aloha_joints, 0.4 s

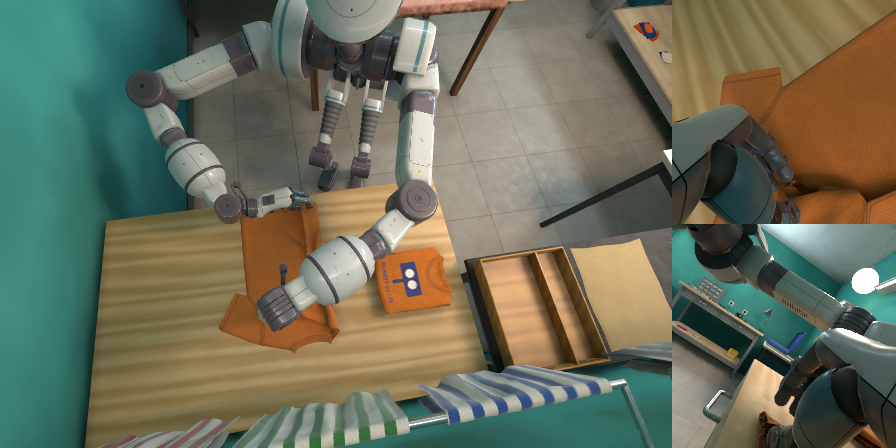R joints -63 125 83 108 162 -58 -97, 564 -52 821, -26 59 -76, -31 70 65, 23, tips 22 36 153, 30 80 155, 6 78 153. L joints 122 12 -79 54 84 -87 -25, 910 12 827, -19 43 -88, -36 80 47, 23, tips 21 -36 153, 30 -80 154, 6 -78 154. Torso joints 268. Base. Camera 952 138 1814, -33 -5 -94, -25 97 3
[2.129, 0.217, -1.379, 0.948, 1.465, -1.526, -0.432, 0.19, 0.021, -0.036, 0.153, 0.030, -0.080, 0.154, 0.006, -0.078, 0.154, -1.107, 2.180, 1.452, 1.886, 2.830, -1.011, -1.689, 0.19, 0.022, 0.036, 0.153, 0.030, 0.080, 0.155, 0.006, 0.078, 0.153, 0.268, 0.000, 0.000, 0.000]

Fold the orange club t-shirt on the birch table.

[2.133, 0.201, -1.363, 0.928, 1.470, -1.514, -0.438, 0.26, 0.021, -0.032, 0.153, 0.030, -0.084, 0.154, 0.006, -0.084, 0.154, -1.060, 2.163, 1.440, 1.887, 2.801, -1.030, -1.645, 0.26, 0.022, 0.032, 0.154, 0.030, 0.083, 0.154, 0.006, 0.084, 0.155, 0.268, 0.000, 0.000, 0.000]
